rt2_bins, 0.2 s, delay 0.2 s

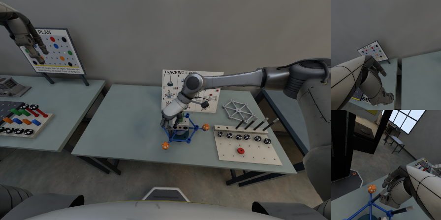R 439 -22 995, -6 -4 -100, -45 89 -1, 21, tips 16 34 135, 26 73 135, 6 69 133, -11 43 72. L 503 418 1312, 0 0 -100, -87 -49 0, 35, tips 13 -16 134, 16 -87 136, 7 -47 80, -11 -43 71. Base. Camera 132 4 1486, 64 2 -77, 3 -100 0

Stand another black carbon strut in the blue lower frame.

0 128 126 142 128 128 128 188 128 128 128 128 127 128 128 127 129 128 128 128 128 128 128 128 128 128 169 128 128 128 128 128 128 128 128 128 128 128 128 128 128 128
